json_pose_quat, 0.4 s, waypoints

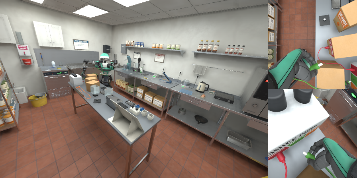R 567 -289 964, 22 37 -90, -21 -89 -41, 15, tips 15 30 124, 23 60 125, 5 59 126, -10 43 56, -22 42 51. L 505 49 1193, 7 -69 -72, -6 -72 69, 16, tips 16 -29 124, 24 -59 126, 7 -61 126, -11 -43 56, -22 -42 51. Base. Camera 2564 1046 1679, -92 -8 -38, -12 99 9
{"right": {"position": [0.567, -0.289, 0.964], "rotation": [0.201, -0.967, 0.129, -0.086], "gripper": 0.015, "thumb": [0.015, 0.030, 0.124], "index": [0.023, 0.060, 0.125], "middle": [0.005, 0.059, 0.126], "ring": [-0.010, 0.043, 0.056], "little": [-0.022, 0.042, 0.051]}, "left": {"position": [0.505, 0.049, 1.193], "rotation": [0.373, 0.927, -0.015, 0.043], "gripper": 0.016, "thumb": [0.016, -0.029, 0.124], "index": [0.024, -0.059, 0.126], "middle": [0.007, -0.061, 0.126], "ring": [-0.011, -0.043, 0.056], "little": [-0.022, -0.042, 0.051]}, "base": [0.000, 0.000, 0.000]}

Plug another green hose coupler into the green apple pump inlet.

{"right": {"position": [0.566, -0.289, 0.938], "rotation": [0.200, -0.965, 0.142, -0.089], "gripper": 0.000, "thumb": [0.017, 0.057, 0.114], "index": [0.022, 0.048, 0.121], "middle": [0.005, 0.045, 0.119]}, "left": {"position": [0.509, 0.040, 1.190], "rotation": [0.385, 0.922, -0.011, 0.047], "gripper": 0.001, "thumb": [0.017, -0.057, 0.114], "index": [0.022, -0.047, 0.121], "middle": [0.005, -0.047, 0.119]}}
